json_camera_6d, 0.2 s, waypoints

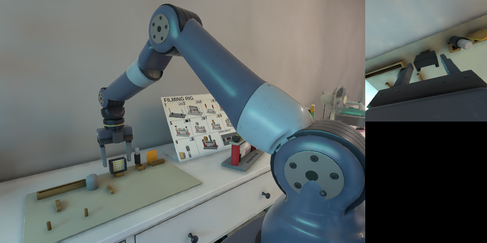R -233 139 719, 1 98 21, 84 -12 53, 74. Base. Camera 1263, -1 -98 -21
{"arm": {"position": [-0.233, 0.139, 0.719], "rotation": [-0.543, -0.173, 0.822, 0.840, -0.123, 0.529], "gripper": 0.074}, "base": [0.000, 0.000, 0.000]}

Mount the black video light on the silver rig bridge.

{"arm": {"position": [-0.232, 0.149, 0.722], "rotation": [-0.547, -0.169, 0.820, 0.837, -0.121, 0.533], "gripper": 0.074}, "base": [0.000, 0.000, 0.000]}
